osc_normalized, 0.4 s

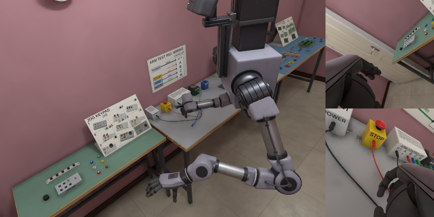R 271 -387 69, -6 13 -99, 16 -98 -13, 7, tips 15 30 108, 22 62 110, 5 43 74, -11 40 66, -27 37 59. L 442 383 264, 43 27 -86, -89 26 -36, 96, tips 15 12 123, 26 -105 124, 5 -106 125, -16 -106 122, -40 -102 103. Base. Camera 351 886 1067, 5 -82 -58, -99 2 -12

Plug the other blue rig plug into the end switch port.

[-0.286, 0.034, -0.109, -0.120, -0.079, 0.519, 0.84, 0.000, 0.000, 0.000, 0.000, 0.000, 0.000, 0.000, 0.000, 0.000, 0.000, 0.000, 0.000, 0.000, 0.000, 0.000, 0.000, 0.000, 0.000, 0.000, 0.000, 0.000, -1.00, 0.000, 0.000, 0.000, 0.000, 0.000, 0.000, 0.000, 0.000, 0.000, 0.000, 0.000, 0.000, 0.000, 0.000, 0.000, 0.000, 0.000, 0.000]
